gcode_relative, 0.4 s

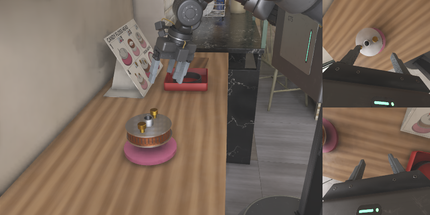R 526 -165 150, 34 7 -94, 20 -98 0, 66. L 570 98 230, 30 -7 -95, -88 -42 -25, 88. Base. Camera 629 941 562, -4 -89 -45, -100 7 -5

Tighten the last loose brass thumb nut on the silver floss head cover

T2 G91 G1 X-0.5 Y0.4 Z0.8 A-0.4 B0.2 C0.7 S88.2
